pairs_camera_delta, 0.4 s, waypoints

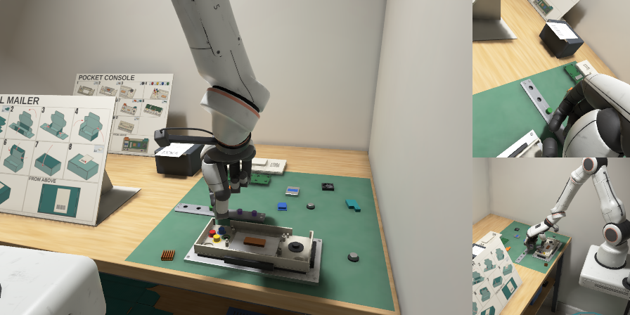R -37 114 688, 3 94 34, -16 -33 93, 2, tips 24 50 154, 26 85 157, 8 61 105, -14 57 94, -31 55 85. Base. Camera 1199, -4 -93 -36

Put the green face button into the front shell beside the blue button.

position x=-18 y=-19 z=+64 rotation rx=+2.3 ry=-12.3 rz=-5.2 grip=-1 thumb thumb_x=+1 thumb_y=+1 thumb_z=+0 index index_x=+0 index_y=+0 index_z=+0 middle middle_x=+0 middle_y=+0 middle_z=+0 ring ring_x=+0 ring_y=+0 ring_z=-1 little little_x=+0 little_y=+0 little_z=+0 | base forward=+0 left=+0 turn_left=+0.0
